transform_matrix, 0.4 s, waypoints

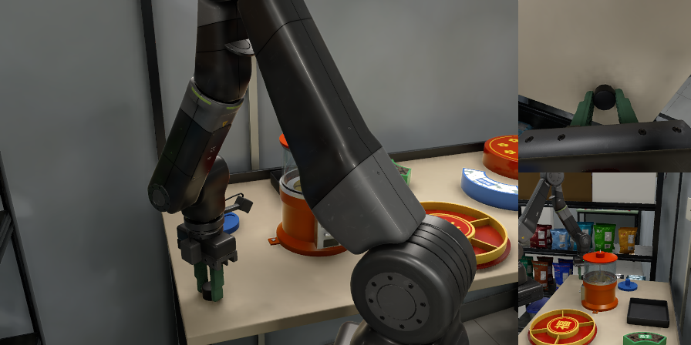R 419 -147 816, 0 0 -100, -92 40 0, 31. Camera 35 536 1364, 35 -86 -38, -93 -37 -3
matrix: -0.401 -0.916 -0.003 0.419 -0.916 0.401 0.002 -0.147 0.000 0.003 -1.000 0.816; gripper: 0.031

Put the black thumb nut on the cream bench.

matrix: -0.401 -0.916 -0.002 0.418 -0.916 0.401 0.002 -0.148 0.000 0.003 -1.000 0.815; gripper: 0.053
